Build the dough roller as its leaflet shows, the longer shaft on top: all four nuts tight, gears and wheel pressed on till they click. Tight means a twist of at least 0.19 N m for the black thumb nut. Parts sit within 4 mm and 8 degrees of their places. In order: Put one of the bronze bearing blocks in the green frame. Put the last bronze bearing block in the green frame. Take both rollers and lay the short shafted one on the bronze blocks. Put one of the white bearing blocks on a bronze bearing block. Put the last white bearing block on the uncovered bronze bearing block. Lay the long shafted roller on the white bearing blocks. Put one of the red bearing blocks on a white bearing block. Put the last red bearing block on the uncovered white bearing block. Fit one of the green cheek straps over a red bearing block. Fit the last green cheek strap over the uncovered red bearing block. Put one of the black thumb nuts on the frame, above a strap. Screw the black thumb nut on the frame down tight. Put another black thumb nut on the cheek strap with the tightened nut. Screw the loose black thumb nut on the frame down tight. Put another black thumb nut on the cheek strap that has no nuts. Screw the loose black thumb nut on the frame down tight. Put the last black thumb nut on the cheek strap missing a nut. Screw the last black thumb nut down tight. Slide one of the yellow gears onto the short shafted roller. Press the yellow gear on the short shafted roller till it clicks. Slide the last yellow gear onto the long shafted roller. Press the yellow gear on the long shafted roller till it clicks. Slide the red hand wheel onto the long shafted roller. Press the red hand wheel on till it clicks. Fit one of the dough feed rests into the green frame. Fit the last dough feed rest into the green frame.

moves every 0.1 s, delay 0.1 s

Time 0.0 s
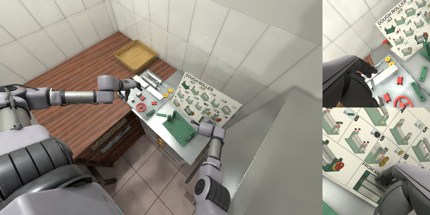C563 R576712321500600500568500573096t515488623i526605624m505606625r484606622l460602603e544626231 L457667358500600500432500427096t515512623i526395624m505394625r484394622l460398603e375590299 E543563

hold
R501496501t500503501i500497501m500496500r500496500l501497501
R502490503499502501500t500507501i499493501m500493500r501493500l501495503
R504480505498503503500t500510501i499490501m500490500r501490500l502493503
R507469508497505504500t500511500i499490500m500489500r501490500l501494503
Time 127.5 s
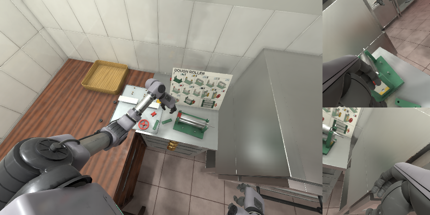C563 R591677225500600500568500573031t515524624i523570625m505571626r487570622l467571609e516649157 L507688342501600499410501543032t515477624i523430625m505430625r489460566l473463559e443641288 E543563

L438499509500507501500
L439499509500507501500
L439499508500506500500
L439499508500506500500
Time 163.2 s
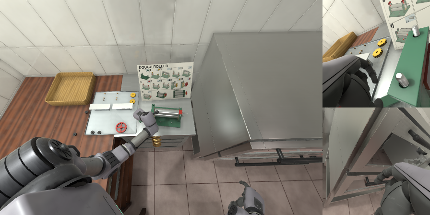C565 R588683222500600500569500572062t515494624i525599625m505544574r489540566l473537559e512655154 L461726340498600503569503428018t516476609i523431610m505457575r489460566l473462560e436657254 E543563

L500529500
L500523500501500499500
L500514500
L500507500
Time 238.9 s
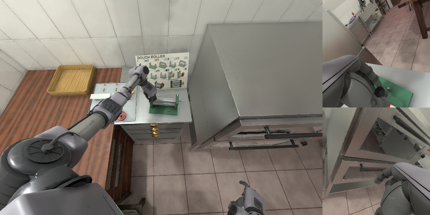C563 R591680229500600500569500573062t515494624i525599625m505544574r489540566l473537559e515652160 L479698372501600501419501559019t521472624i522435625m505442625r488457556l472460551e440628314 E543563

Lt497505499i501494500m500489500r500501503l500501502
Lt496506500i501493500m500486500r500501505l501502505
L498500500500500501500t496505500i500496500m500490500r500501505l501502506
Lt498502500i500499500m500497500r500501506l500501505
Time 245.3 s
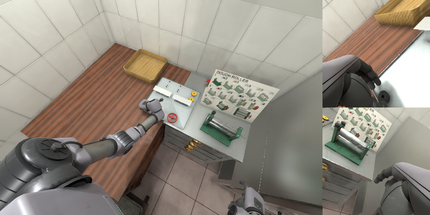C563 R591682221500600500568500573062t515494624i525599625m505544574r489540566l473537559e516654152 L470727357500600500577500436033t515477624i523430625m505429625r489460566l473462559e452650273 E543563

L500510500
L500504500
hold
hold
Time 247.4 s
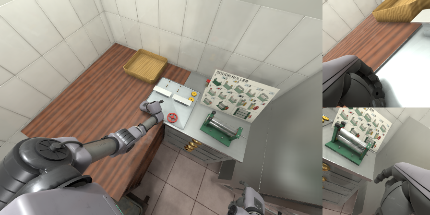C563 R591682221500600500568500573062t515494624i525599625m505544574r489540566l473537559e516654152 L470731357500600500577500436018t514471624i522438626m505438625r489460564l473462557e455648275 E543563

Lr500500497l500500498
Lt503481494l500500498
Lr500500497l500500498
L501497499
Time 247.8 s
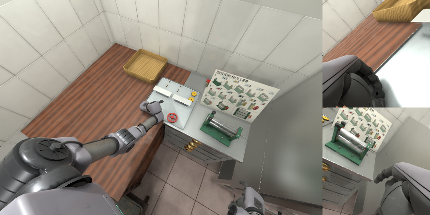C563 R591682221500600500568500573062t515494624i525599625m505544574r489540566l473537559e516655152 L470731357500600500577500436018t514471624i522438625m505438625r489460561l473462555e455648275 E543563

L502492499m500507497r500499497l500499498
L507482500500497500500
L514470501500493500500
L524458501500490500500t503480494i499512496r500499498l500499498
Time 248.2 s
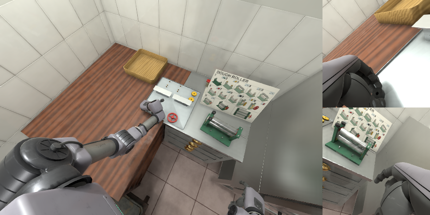C563 R591682221500600500568500573062t515494624i525599625m505544574r489540566l473537559e516654152 L472726357500600500579500439018t515471624i522438625m505438625r488459558l473461553e454649274 E543563

L530452501499487500500t503477492i499514495m500509496
L534448500499485500500t504474491i499515495m500510496r500499499
L534449501500485500500t504473490i499516494m500511495r500499499l500499499
L528458500500487501500
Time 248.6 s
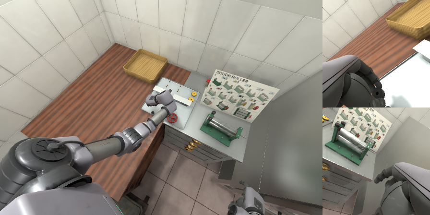C563 R591682221500600500568500573062t515494624i525599625m505544574r489540566l473537559e516655152 L485705357501600500589500455017t515470624i522438625m505439624r488458556l472460551e463646276 E543563

L521468500500490501500
L512482500499494500500
L504493500t503477492i499515495m500509497
Lt503482494i499512496m500506497
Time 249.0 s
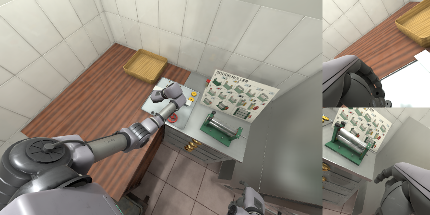C563 R591682221500600500568500573062t515494624i525599625m505544574r489540566l473537559e516655152 L492694357500600500594500467017t515470624i522438625m505439624r488457555l472460550e472641280 E543563

hold
hold
B502497496
B506490486
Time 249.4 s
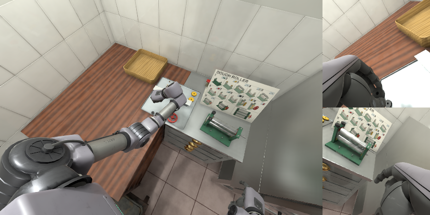C563 R591682221500600500568500573062t515494624i525599625m505544574r489540566l473537559e516655152 L492693357500600500594500466018t515471624i522438626m505438624r488457555l472460550e472640280 E543563

B511479472
B517467457
B522458446
B525451437
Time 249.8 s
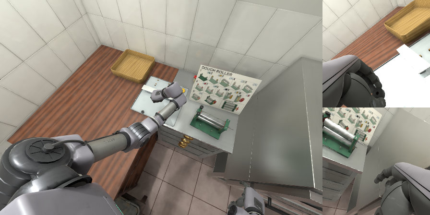C563 R598681221500600500570500571062t515494624i525599625m505544574r489540566l473537559e519653156 L503692360500600500593500464018t515470624i522438626m505438624r488457555l472460550e476639284 E543563

B527447431
B528444427
B527445428
B526448432
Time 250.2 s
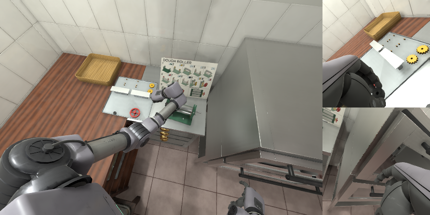C563 R596680225500600500570500571062t515494624i525599625m505544574r489540566l473537559e516652159 L502691363500600500593500463018t515470624i522438626m505438624r488457555l472460550e474638288 E543563

B523454439
B520462450
B515471462
B509482476
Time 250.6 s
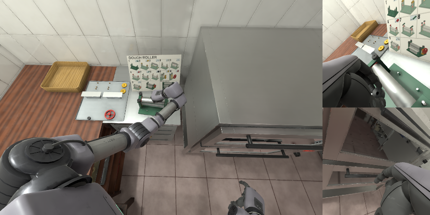C564 R593682227500600500568500573062t515494624i525599625m505544574r489540566l473537559e517655159 L495694363500600500594500466018t515471624i522438626m505438624r488457555l472460550e472640286 E543563

Li499513495m500506498
hold
hold
hold
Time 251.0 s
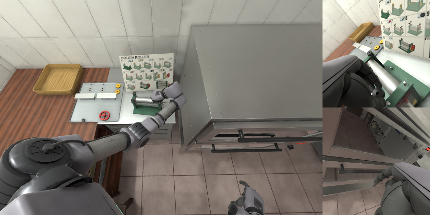C563 R592681229500600500568500573062t515494624i525599625m505544574r489540566l473537559e517653159 L494692365500600500594500466018t515471624i522438625m505438625r488457555l472460550e474639288 E543563

hold
hold
L502502499
L505504499500501500500
L506506498
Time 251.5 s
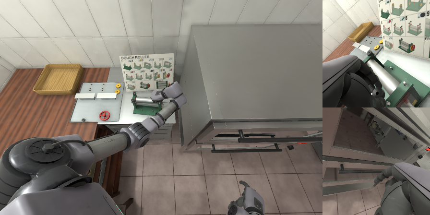C563 R592681229500600500568500573062t515494624i525599625m505544574r489540566l473537559e517653160 L495692365500600500594500466018t515471624i522438625m505438625r488457555l472460550e474639288 E543563

L506507498501502500500
L505508499
L503509499
L501507500
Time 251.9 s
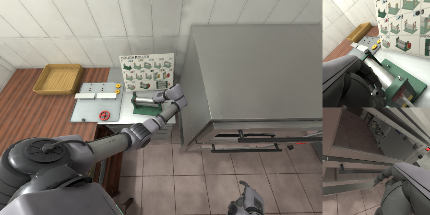C563 R592681229500600500568500573062t515494624i525599625m505544574r489540566l473537559e517653160 L497695364500600500593500464018t515471624i522438625m505438625r488457555l472460550e476638287 E543563

L500506500
L500506499i499514495
L500503500t502482494
Lt502482495m500506498
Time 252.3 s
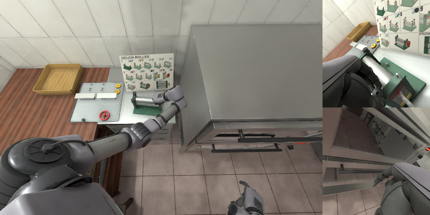C563 R592681229500600500568500573062t515494624i525599625m505544574r489540566l473537559e517653160 L497698364500600500593500464018t515470624i522438625m505438625r488457555l472460550e476638287 E543563

Lt502481494
Lt502478493i499516494m500508497
Lt503475491i499517493m500509496
Lt502480493i499514495m500507497
Lt501493498i500505499m500502499
Lt500501500i500499500m500499500
hold
Lt500501500i500499500m500499500
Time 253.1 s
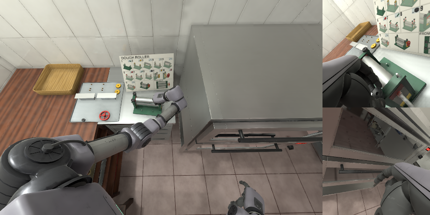C563 R592681229500600500568500573062t515494624i525599625m505544574r489540566l473537559e517653160 L497698364500600501593500464020t514472624i522436625m505437625r488457555l472460550e476638287 E543563

Lt500501500i500499500m500499500
Lt500503500i500497500m500497500
Lt500506500i501492500m500492500r500501503l500501502
Lm500491500r500501505l501502505
L500500500m500495500r500501506l501502506
Li500499500r500501505l501502506
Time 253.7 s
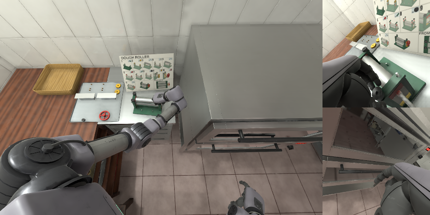C563 R592681229500600500568500573062t515494624i525599625m505544574r489540566l473537559e517653160 L497698364500600501593500464033t514477624i523429625m505430625r488458558l472461552e476638287 E543563

Lt501500500r500501505l500501504
Lr500501504
Lr500501503l500500501
L498500500l500500501
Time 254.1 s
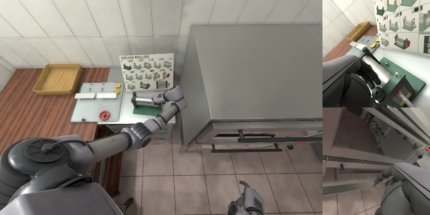C563 R592681229500600500568500573062t515494624i525599625m505544574r489540566l473537559e517653160 L497698364500600501593500464035t515478624i523428625m505428625r489459564l473463558e476638287 E543563

L490499497
L481499494499500500500
L479500495
L482500501
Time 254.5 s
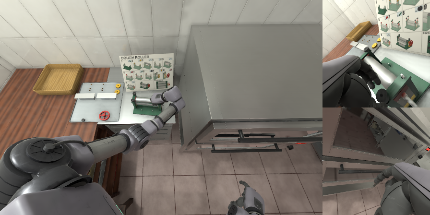C563 R592681228500600500568500573062t515494624i525599625m505544574r489540566l473537559e517653160 L493698363500600500593500464038t515481624i523428625m505428625r489460566l473463559e472641285 E543563

L485500508t500495500
L490500514t501494500
L497499517t503493500
L504498518t505494500
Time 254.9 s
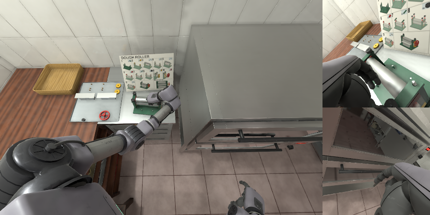C563 R592681228500600500568500573062t515494624i525599625m505544574r489540566l473537559e517653160 L487699364500600499593499464039t511481624i523428625m505428625r489460566l473463559e468642286 E543563

L512499514t507497500
L517500507t506502501
L517501499t504505501
L516501493t502507501
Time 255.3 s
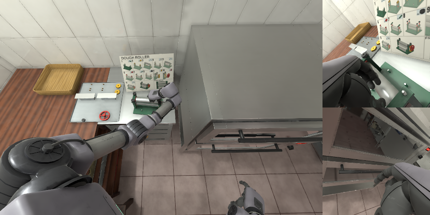C563 R592681229500600500568500573062t515494624i525599625m505544574r489540566l473537559e517653160 L490698370500600500593500464028t516471623i523428625m505428625r489460566l473463559e472638291 E543563

L511501487t499509501
L505501483t497509501
L496501483t495508501
L489501486t493505500
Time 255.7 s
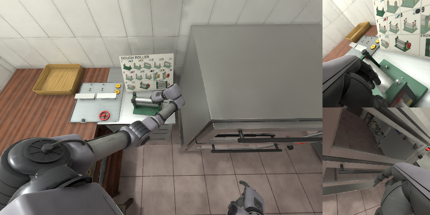C563 R592681229500600500568500573062t515494624i525599625m505544574r489540566l473537559e517653160 L495698366500600500593500464035t521478625i523428625m505428625r489460566l473463559e474638288 E543563

L485501493t493501500
L484501500t495497499
L487500508t498496499
L491500513t500494499
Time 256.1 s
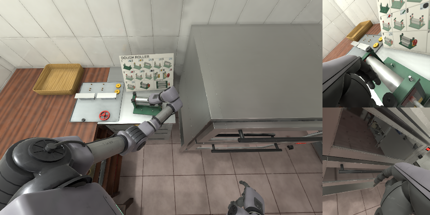C563 R592681228500600500568500573062t515494624i525599625m505544574r489540566l473537559e517653160 L490698362500600500593500464042t512485625i523428625m505428625r489460566l473463559e469642285 E543563

L498499516t502495500
L504499517t505494500
L512499514t508496501
L518499508t508500501
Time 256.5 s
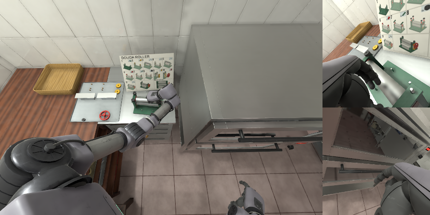C563 R592681228500600500568500573062t515494624i525599625m505544574r489540566l473537559e517653160 L487698368500600499593500464033t509476623i523428625m505428625r489460566l473463559e469640289 E543563

L519501498t506504501
L516501491t503507501
L510501486t501509501
L505502483t498510501
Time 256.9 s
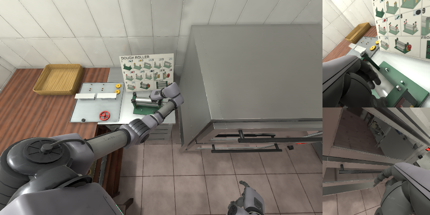C563 R592681229500600500568500573062t515494624i525599625m505544574r489540566l473537559e517653160 L493698369500600500593500464029t520471623i523428625m505428625r489460566l473463559e474637291 E543563

L497502483t495508501
L490502485t493505501
L485501492t493501500
L484501500t495497500
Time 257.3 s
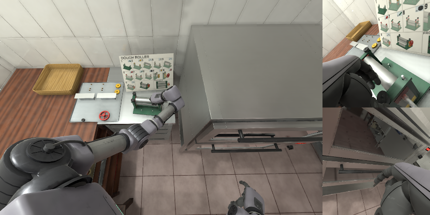C563 R592681229500600500568500573062t515494624i525599625m505544574r489540566l473537559e517653160 L493698363501600500593499464042t518484625i523428625m505428625r489460566l473463559e472641286 E543563

L487500508t498496499
L491500513t500493499
L498499515t502493499
L504499517t505492500
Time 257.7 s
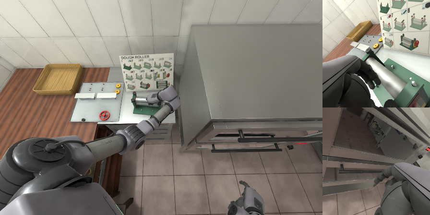C563 R592681228500600500568500573062t515494624i525599625m505544574r489540566l473537559e517653160 L487699364500600499593500464041t509484624i523428625m505428625r489460566l473463559e468642286 E543563

L511498515t508494500
L517499508t509500501
L519501498t506503501
L516501491t503505501
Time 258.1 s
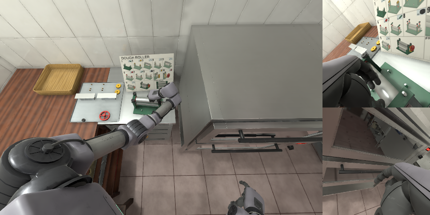C563 R592681229500600500568500573062t515494624i525599625m505544574r489540566l473537559e517653160 L490698370500600500593500464029t515472623i523428625m505428625r489460566l473463559e472638291 E543563

L511501487t500508502
L505502483t497509502
L497502482t495509501
L490502484t493506500
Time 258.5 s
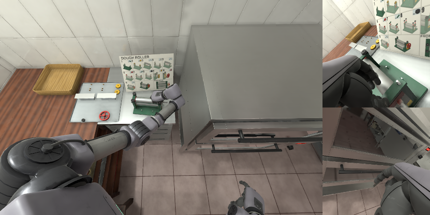C563 R592681229500600500568500573062t515494624i525599625m505544574r489540566l473537559e517653160 L495698366500600500593500464033t522476625i523428625m505428625r489460566l473463559e474638289 E543563

L485502492t493501499
L484501500t495497499
L487500508t498496500
L491499513t500494500
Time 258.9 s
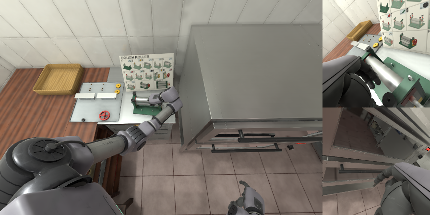C563 R592681228500600500568500573062t515494624i525599625m505544574r489540566l473537559e517653160 L490699362500600500593500464042t513485625i523428625m505428625r489460566l473463559e469642285 E543563

L498499516t502494500
L504499517t505493500
L511499514t509494500
L517499508t509500500
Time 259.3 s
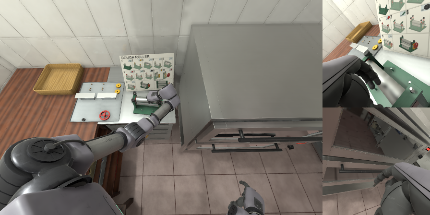C563 R592681228500600500568500573062t515494624i525599625m505544574r489540566l473537559e517653160 L487699368500600499593500463033t508476624i523428625m505428625r489460566l473463559e469640289 E543563

L518501498t507504501
L517501491t504506501
L511501486t500507501
L505501484t498507501
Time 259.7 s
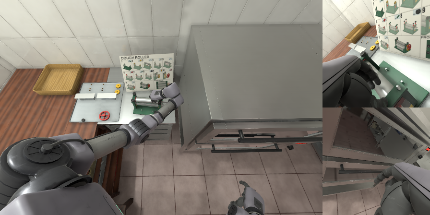C563 R592681229500600500568500573062t515494624i525599625m505544574r489540566l473537559e517653160 L493699369500600500593500464030t520473624i523428625m505428625r489460566l473463559e474637291 E543563

L502501488t495507501
Lt494504500
Lt494502500
Lt496500500
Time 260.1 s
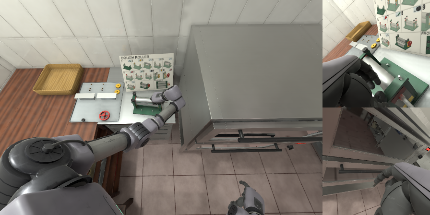C563 R592681229500600500568500573062t515494624i525599625m505544574r489540566l473537559e517653160 L495699365500600500593500464039t517481625i523428625m505428625r489460566l473463559e474639288 E543563

L500500500t497498500
Lt500497500
Lt501497500
L499500500t501497500
Lt501496499
hold
Lt501495499
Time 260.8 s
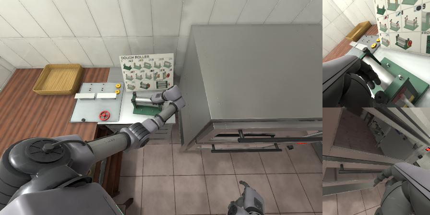C563 R592681228500600500568500573062t515494624i525599625m505544574r489540566l473537559e517653160 L495699364500600500593500464038t514480624i523428625m505428625r489460566l473463559e474639287 E543563

hold
L497500498
L492500494t501495500
L487500493t501494499
L483501497t500493499
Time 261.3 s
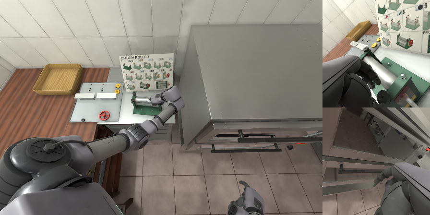C563 R592681229500600500568500573062t515494624i525599625m505544574r489540566l473537559e517653160 L493699363501600500593499464039t516482625i523428625m505428625r489460566l473463559e473640286 E543563

L483500504t500491499
L486500511
L494500515t503491499
L501499517
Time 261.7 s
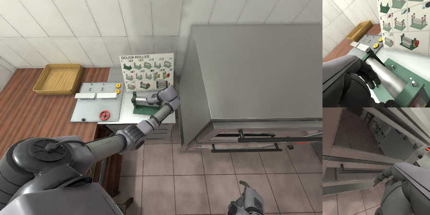C563 R592681228500600500568500573062t515494624i525599625m505544574r489540566l473537559e517653160 L487699365500600499593500464033t513476624i523428625m505428625r489460566l473463559e468642286 E543563

L508499515t504499500
L513500510t502503501
L515500502t500506501
L515500495t499506501
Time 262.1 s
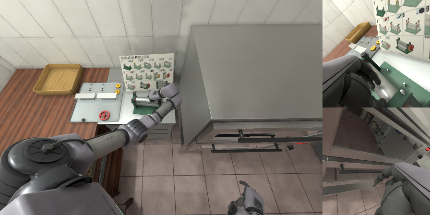C563 R592681229500600500568500573062t515494624i525599625m505544574r489540566l473537559e517653160 L491699370500600500593500464029t517472624i523428625m505428625r489460566l473463559e472638291 E543563

L512501489t497508501
L507502484t496509501
L499502482t495509501
L491502483t494506500
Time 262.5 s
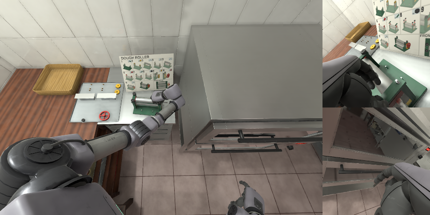C563 R592681229500600500568500573062t515494624i525599625m505544574r489540566l473537559e517653160 L495699366501600500593500464036t518479625i523428625m505428625r489460566l473463559e475637289 E543563

L486502489
L484500497t498498499
L486499499t500496500
L490500497t501495500
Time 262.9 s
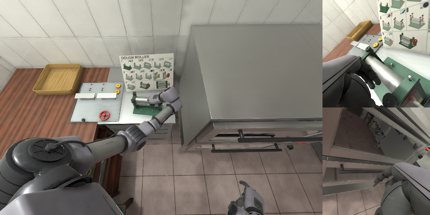C563 R592681229500600500568500573062t515494624i525599625m505544574r489540566l473537559e517653160 L489699362500600500593500464040t512483624i523428625m505428625r489460566l473463559e470642285 E543563

L501501494t502495500
L514500494t502498500
L522499500
L522499510
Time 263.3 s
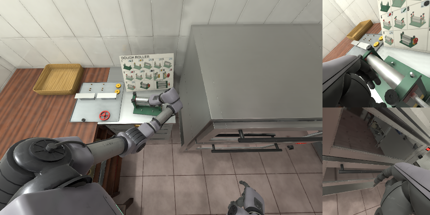C563 R592681228500600500568500573062t515494624i525599625m505544574r489540566l473537559e517653160 L492699360500600500593500464036t514478625i523428625m505428625r489460566l473463559e470643283 E543563

L517499512
L509499507
hold
hold
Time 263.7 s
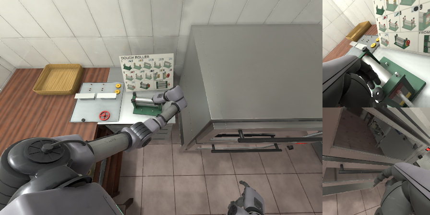C563 R592681228500600500568500573062t515494624i525599625m505544574r489540566l473537559e517653160 L497699364500600500593500464036t515478625i523428625m505428625r489460566l473463559e476638288 E543563

hold
L499500500500491500500
L499501499500482500500
L500500501500477500500
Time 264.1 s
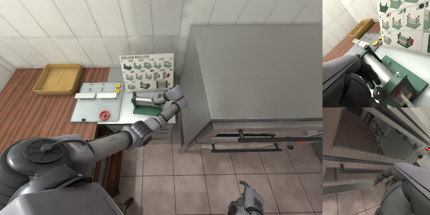C563 R592681228500600500568500573062t515494624i525599625m505544574r489540566l473537559e517653160 L497699364500600500596500473036t515478625i523428625m505428625r489460566l473463559e477637289 E543563

L499500500500477500500
L499499500500486500500
hold
hold
